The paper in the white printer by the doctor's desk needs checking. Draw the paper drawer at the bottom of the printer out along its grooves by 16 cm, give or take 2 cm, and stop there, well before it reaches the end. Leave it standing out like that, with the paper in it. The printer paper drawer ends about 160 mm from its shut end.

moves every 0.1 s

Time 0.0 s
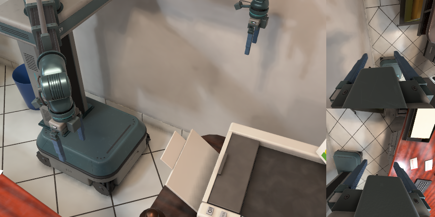C545 R435713419500600500453500412080e426650443 L590713550500600500452500412080e567650562

R499498501 L499498501
R503498504500502498500
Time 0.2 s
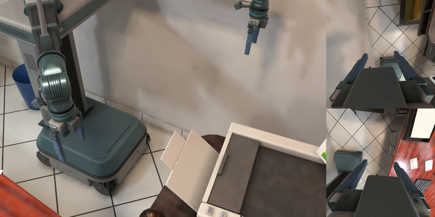C545 R435713419500600501452501412080e426650443 L590713550500600501452500412080e567650562

R510498508501504495494
R517497512503507492500 L500498501
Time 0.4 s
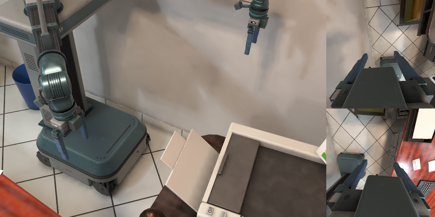C545 R438713421505600502449504414080e426650444 L590713550500600501452501412080e567650562

R524496516504510489490
R528494517504512487500
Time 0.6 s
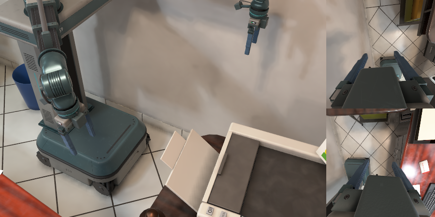C545 R444713425514599504442512419070e426650446 L590713550500600501452501412080e567650562

R528493516505513487496
R528491514505513487500
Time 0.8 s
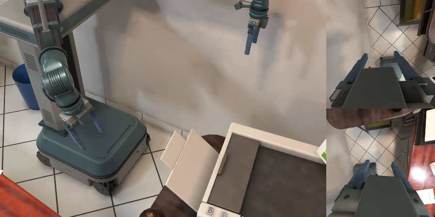C545 R450711428524597506436521426066e426650448 L590713550500600501452500412080e567650562

R528490513504512486496
R528488512504512486500
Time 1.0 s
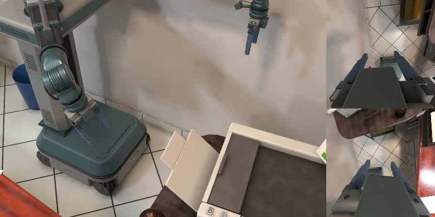C545 R457709431534594506432530433062e426650450 L590713550500600501452501412080e567650562

R527486510505512486496
R526485508505512486500
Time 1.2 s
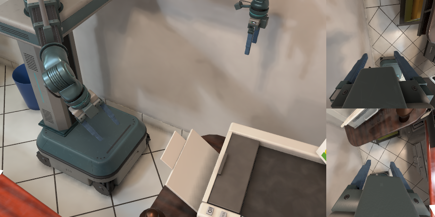C545 R463707433544589506430539441058e426650452 L590713550500600501452500412080e567650562

R525484507504513487496
R525483506504512487500
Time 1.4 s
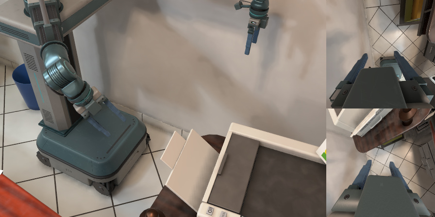C545 R467704434551586505428546447054e425650454 L590713550500600501452501412080e567650562

R524481504504512486496
R522480502504512486500
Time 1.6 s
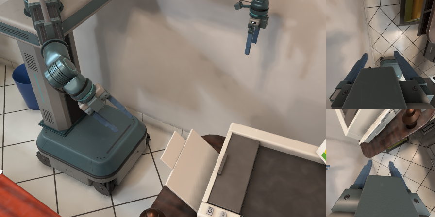C545 R474700435562578502429557458050e425650457 L590713550500600501452500412080e567650562

R520479501505512486496
R519478500505513486500
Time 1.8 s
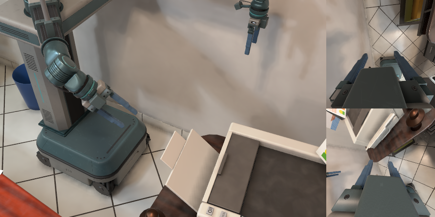C545 R478696434570572499432566467046e425650459 L590713550500600501452500412080e567650562

R518478499504513487496
R516477498504512487500
